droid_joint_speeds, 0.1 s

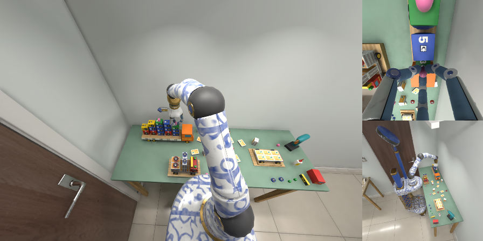R joints -27 37 -3 86 2 56 53, 533 224 186, 0 0 -100, 87 -49 0, 12, tips 0 -12 146, 12 7 146, -13 8 146. Torso joints 578. Base. Camera 18 156 800, 66 4 -75, 6 -100 0

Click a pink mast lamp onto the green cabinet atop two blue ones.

[-0.02, 0.05, 0.00, 0.01, 0.00, -0.06, 0.02, 1.00, 0.000, 0.000, 0.000, 0.000, 0.000, 0.000, 0.000, 0.000, 0.000, 0.000, 0.000, 0.000, 0.00]
